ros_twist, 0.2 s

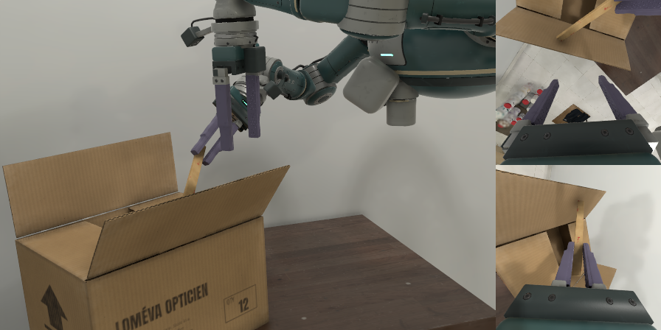R 437 -101 369, 67 47 -57, 64 2 77, 17. L 398 55 425, 0 -2 -100, -65 -76 2, 80. Camera 576 894 590, -21 -95 -24, -97 23 -6

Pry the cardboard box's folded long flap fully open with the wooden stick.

right_twist: {linear: {x: -0.040, y: 0.059, z: -0.086}, angular: {x: 0.17, y: -0.02, z: 0.01}}
right_gripper: {position: 0.000}
left_twist: {linear: {x: 0.000, y: 0.000, z: 0.000}, angular: {x: 0.00, y: 0.00, z: 0.00}}
left_gripper: {position: 0.080}
